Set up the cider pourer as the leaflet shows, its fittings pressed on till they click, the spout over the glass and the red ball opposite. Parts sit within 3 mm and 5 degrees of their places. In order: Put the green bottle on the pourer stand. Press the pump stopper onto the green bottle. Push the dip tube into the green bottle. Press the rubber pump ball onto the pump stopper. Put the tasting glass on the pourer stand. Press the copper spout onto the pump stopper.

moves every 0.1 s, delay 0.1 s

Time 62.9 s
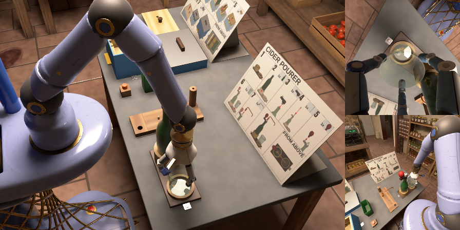C548 R507747411499600500449500586080t500453647i541523646m456524646e467615423

R500502500
R500499500
hold
hold
hold
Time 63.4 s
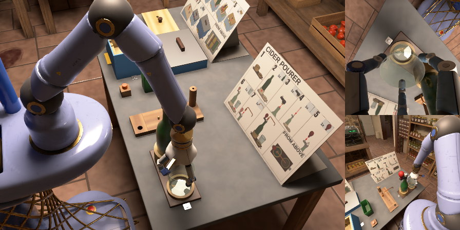C548 R507747411499600500449500586080t500453647i541523646m456524646e467615423

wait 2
R500500500t500510499i489492499m512493499
Rt500501500i499499500m501499500
Rt500499500i501500500m499500500
Rt500498500i501501500m499500500
Rt500498500i501501500m498501500
Rt500498500i502501500m498501500
Rt500492500i508504500m493504500
Rt500491500i508505500m493505500
Rm496503500
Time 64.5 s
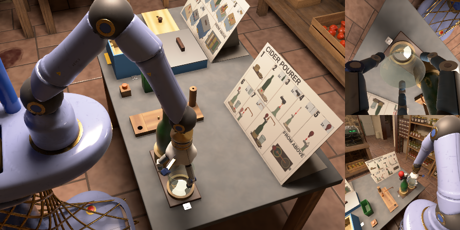C548 R507747411499600500449500586093t500446647i547527647m451527647e467615423

Ri503502500
hold
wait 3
R500490500
R500480500t500504500i498499500m503499500
R502475502t500510500i493496500m508496500
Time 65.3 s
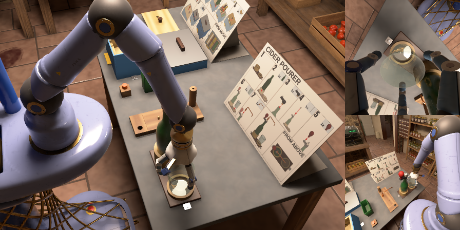C548 R507746411499600500449500586102t500441647i551530647m448529647e466614423

R508475506t500513500i490494500m511494500
R521477515500499500500t500509500i490494500m511494500
R531480525i490494500m510494500
R537484534500498500500t500505500i490494500m510494500
R537487538t500510500i490494500m510494500
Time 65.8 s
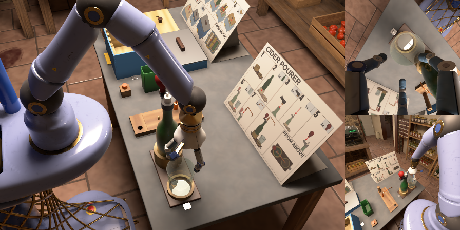C548 R514733417500600499449500586076t500454647i540523647m461523647e461610427

R534490542501498500500t500512500i489494500m510494500
R530492545t500512500i489494500m511494500
R525494548501499499500t500512500i495497500m504498500
R519495551500498499500t500506500i495497500m505497500
R511497553i499499500m501500500e505509527
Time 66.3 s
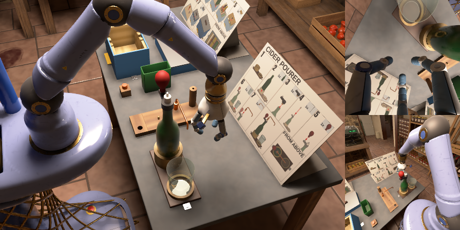C548 R532728440499600500446500584044t500469647i526515647m475515647e468616437

R505500554501498500500t500504499i492495498m508496498e502508527
R496502554t500502500i498499500m502499500
R488504552501499499500t500506498i493496498m506496498
R480505550500498499500t500499500i502501501m498501501
R475508548t500499500
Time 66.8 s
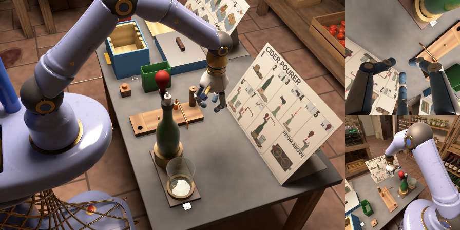C548 R532728468500600500444500583033t500475646i521512646m479512646e468620450

R470511544500498500500i503502501
R466513540
R463516536501499500500
R462519532501499500500
R465524525500498500500
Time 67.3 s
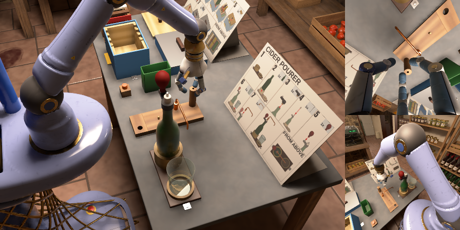C548 R516734491500600500441500581036t500474646i522513647m477513647e462619461

R471526519
R482522511
R492516504
R498508500
hold
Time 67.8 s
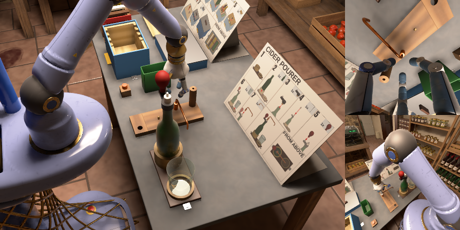C548 R504746500500600500440501580036t500474646i522513647m477513647e460623469

R500500500
R500500500500499500500
hold
hold
R502503500t500501500i497498499m503498499
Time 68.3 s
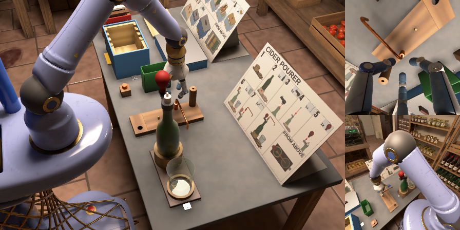C548 R504747500500600500439500579036t500474646i522513647m477513647e461623469

R504508500t500507498i489494496m510494496
R505514499t500502500i497498499m503498499e506510505
R504518499t500508497i490494496m510494496e507513506
R502520499t500498501i505503502m496502502e508513506
R500520499e508512505
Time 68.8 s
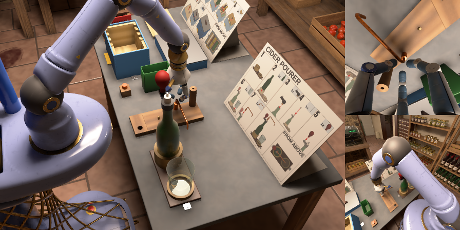C548 R505753500500600500439500579020t500480645i514508644m485509644e463627471

R498519499e506511505
R496518498t500501501i499500501m500500501e505510504
R497513498t500504500i496498500m503498500e504507503
R498508499m504498500e503505502
R499504500t500505500i496497500m504498500e501503501
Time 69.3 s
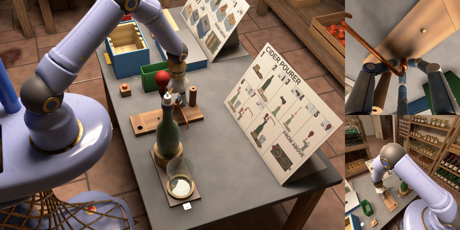C548 R504762499500600500439500579025t500479646i517510647m482510646e466633473

Rt500504500i496497500m504498500e500501501
Rt500504500i496498500m504498500
Rt500504500i496498500m504498500
Rt500504500i500500499m501500500
Rt500504501m499500500
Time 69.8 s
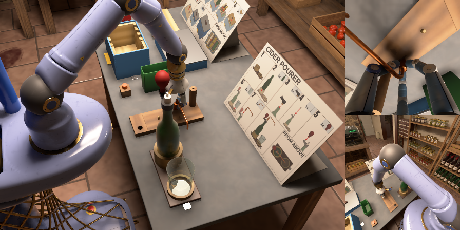C548 R504763499500600500439500579015t500485646i514508647m486508647e467634474

Rt500504498i492496496m507496496
Rt500513492i479488488m520488488
Rt500522485i469482478m531482477
Rt500525483i467481474m533482473
R500498500t500524484m532483474
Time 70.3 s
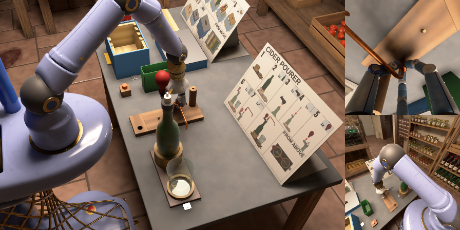C548 R504763499500600500439500579011t500488646i512507646m488506646e467634474

R500492500i468482475
R500484500
R501474500
R501466499
R503457497
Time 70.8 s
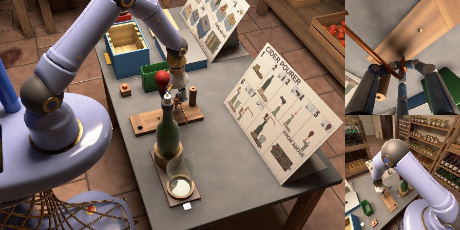C548 R504755499501600500439500579011t500488645i512507646m488506646e464629472

R505449496499500501500
R508446493e482475484
R509446491499499501500
R511448488
R513448485498500500500
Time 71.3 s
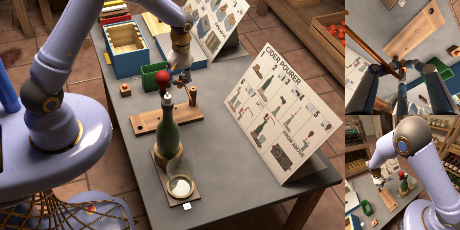C548 R508728496500600499439501579011t500488645i512507646m488506646e456616463

R514449482
R514450480
R514453476499499501500
R514454472m533484475
R512456469
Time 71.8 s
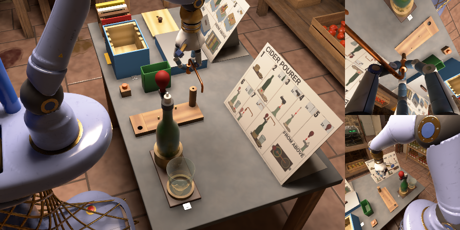C548 R515701484500600498439502579011t500488645i512507646m488506646e449607453

R508457467498500500500
R503460464
R499463460
R492467457
R484472456498500500500
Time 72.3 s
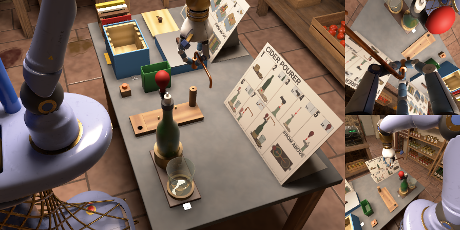C548 R517680465501600496439503579010t500488645i512507646m488507646e443602442

R474480458
R467488461
R464497466499499501500
R466505473
R476510485498500501500
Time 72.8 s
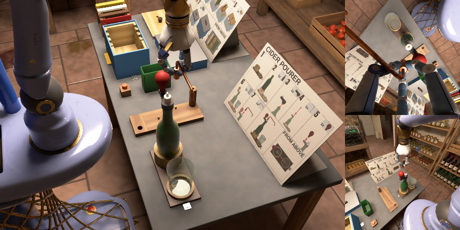C548 R501673444501600495438504578010t500488645i512507646m488507646e425596431

R487511493
R496507498
hold
Ri468483475m533485475
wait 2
R500502500
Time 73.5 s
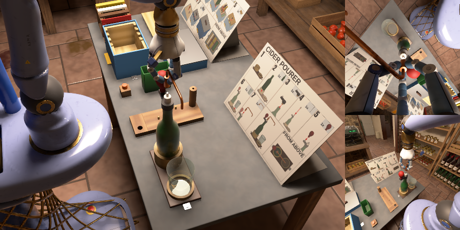C548 R496677441500600493438505578010t500488645i512507646m488507646e420595429

R500504500
R500505500501499500500
R500505500
R500505500501499500500
R500505500501499500500
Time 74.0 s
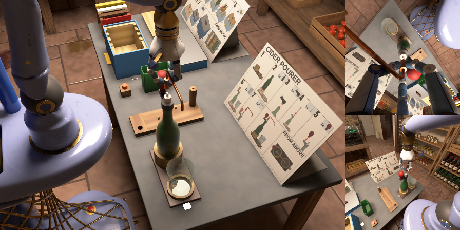C548 R496679441500600494437505578010t500488645i512507646m488507646e420595429

R500506500501499500500
R500506499
R501505499500499500500
R500505500
R500505500
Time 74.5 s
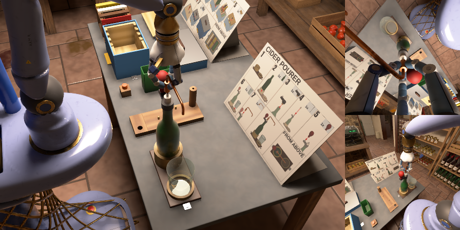C548 R496682441500600495436503577010t500488645i512507646m488507646e421595429

R500505500
R500505500
R500506500
R500506500
R500506500
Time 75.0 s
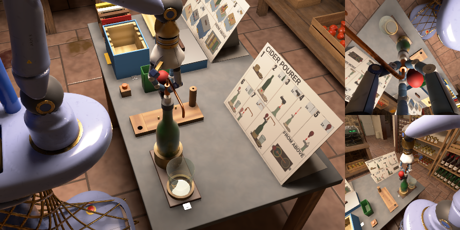C548 R496685441500600495436503577010t500488645i512507646m488507646e422595430

R500505500
R500505500
R500505500m533485474
R500506500
R499506500
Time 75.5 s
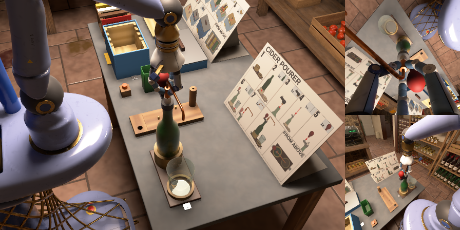C548 R496688442500600495436504577010t500489645i512507646m488507646e423595430

R500499500
hold
hold
hold
hold
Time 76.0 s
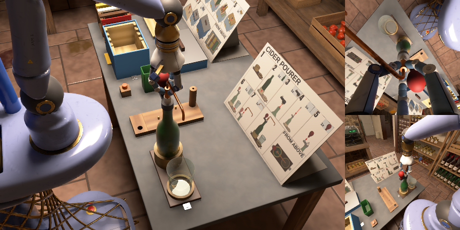C548 R496688442500600495436503577010t500489645i513507646m488507646e423595430

hold
hold
R499499500
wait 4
R500499499
hold
hold
hold
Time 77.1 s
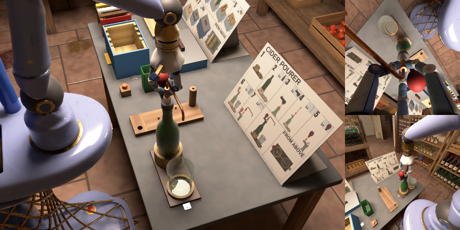C548 R496688441500600495436503577010t500489645i513507646m488507646e423595430

Rt500512494i482491490m519492490
Rt500501500i499500500m501500500
R500500500t500499500i501500500m499500500
Rt500499499i501501499m499501499
Rt500498499i501501499m499501499
Rt500498499i502501499m499501499
Rt500494500i504502500m496502500
Rt500494501m496503500
Rm497502501
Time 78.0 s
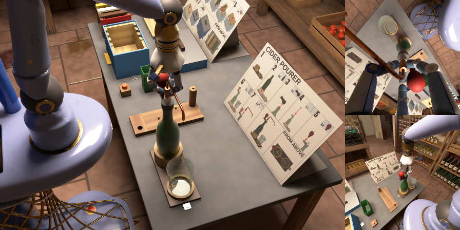C548 R496688441500600495436504577019t500484645i516510646m484509646e423595430

hold
Rt500499501
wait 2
R501493501t500498500i501501500m499500500
R502486501
R503481501
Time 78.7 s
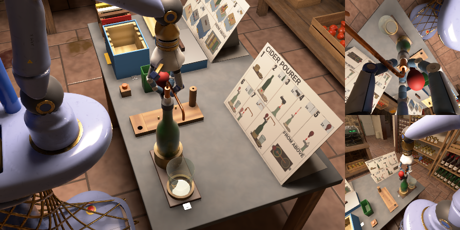C548 R497686442500600495436504577028t500478647i519511646m481511647e423595430

R504479501
R504474501
R501468501501500500500t500497500i503501500m497502500
R496461499502500500500t500491500i508504500m492505500
R492457498502500500500t500486500i512507500m488507500
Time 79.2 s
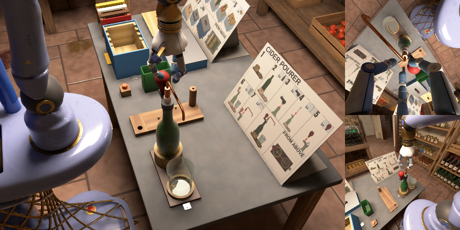C548 R498671442500600496436503577032t500476646i521512646m479512647e420595429

R489459498503500500500t500486500i513507500m487507500
R487466498m491505500
R489478498502500501500
R492489499
hold
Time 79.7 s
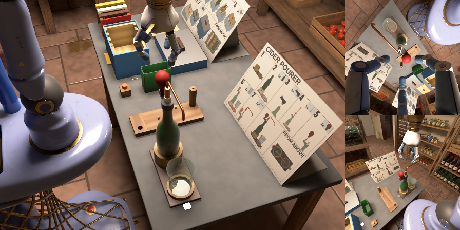C548 R492654441501600500436500577063t500460647i534520646m466520647e413594426

R499499500
hold
hold
hold
hold
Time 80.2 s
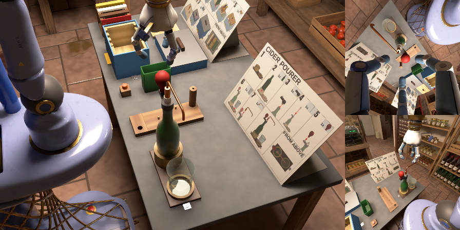C548 R491654441500600500436500577064t500460647i535520646m465520647e412594425

hold
hold
hold
hold
hold
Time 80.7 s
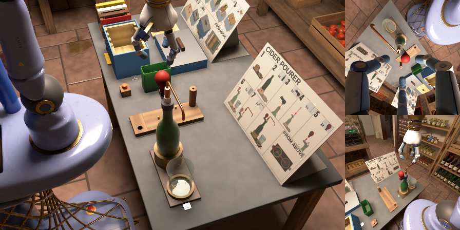C548 R491654441500600500436500577064t500460647i535520646m465520647e412594426

done
